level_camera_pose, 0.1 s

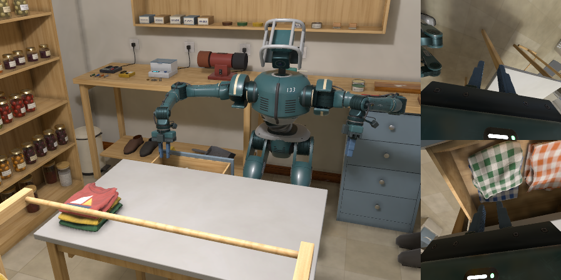R -242 857 1729, 0 98 -18, 95 -5 -31, 24. L 560 738 1479, -16 96 -22, -12 -24 -96, 29. Base. Camera 1661, -1 41 91, 100 2 0
R440714682500598482595495469024 L640685620484596478488476404029 B500500500

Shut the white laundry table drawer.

R446707683497599483595497469024 L640684620
